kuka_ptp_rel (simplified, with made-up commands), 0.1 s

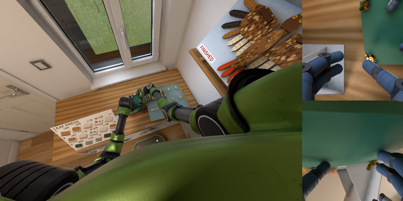R joints -5 19 48 65 -55 149, 522 -3 868, -35 69 -63, -92 -38 9, 72, tips 0 -44 145, 12 46 146, -12 45 147. L joints -30 -3 103 9 -85 108, 447 66 952, 27 40 -87, -8 -89 -44, 30, tips 0 24 145, 12 -22 146, -12 -23 147. Torso joints 787. Base. Head -20 64. Camera 87 -21 1771, 41 -14 -90, -34 -94 0

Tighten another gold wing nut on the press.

R: GRIP(78.9)
L: PTP_REL {A1 0.77, A2 0.80, A3 -1.60, A4 0.46, A5 1.41, A6 6.19}
L: GRIP(29.4)
